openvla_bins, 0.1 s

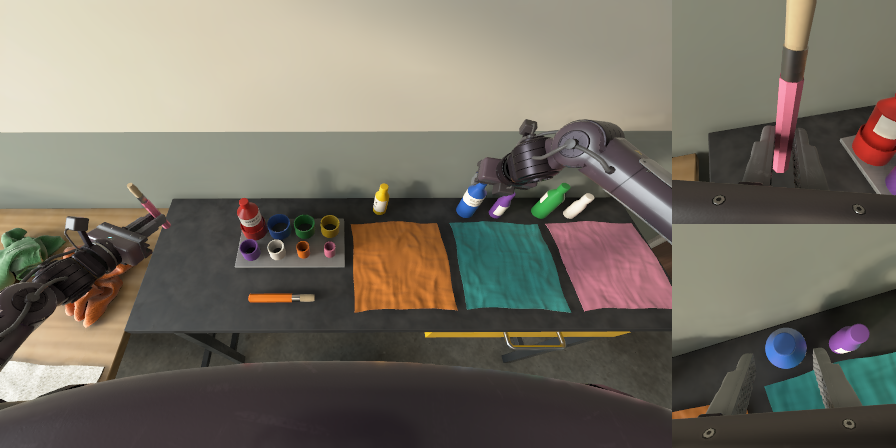R 376 -103 729, 10 5 99, 98 18 -11, 50. L -421 -13 688, 32 -56 76, 94 29 -19, 15. Base. Head 0 57. Camera 1569, 0 -54 -84

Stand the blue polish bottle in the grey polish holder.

129 128 135 128 128 128 109 128 128 128 128 128 128 21 128 128 128 128 128
